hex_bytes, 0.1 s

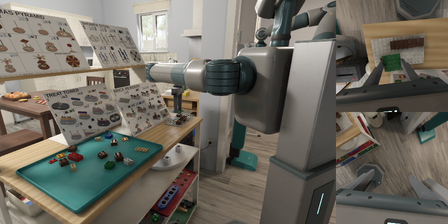R 583 154 1257, 0 100 0, 91 0 42, 128. L 67 392 1302, 0 100 -1, -42 -1 -91, 63. Base. Camera 458, 0 30 95, 100 1 0

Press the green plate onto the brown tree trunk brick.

8008008008008008000007FE7CF8488047FC809968800800800
